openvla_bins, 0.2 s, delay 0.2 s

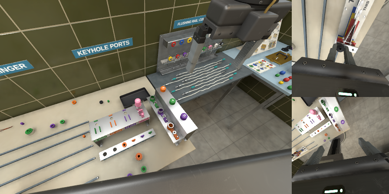R 164 -78 272, 0 61 79, 99 -11 9, 110. L -579 456 387, -1 62 79, 49 69 -53, 24. Base. Camera 690, 0 -61 -79

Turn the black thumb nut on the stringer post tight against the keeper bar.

128 128 128 128 128 128 255 128 128 128 128 90 81 90 128 128 128
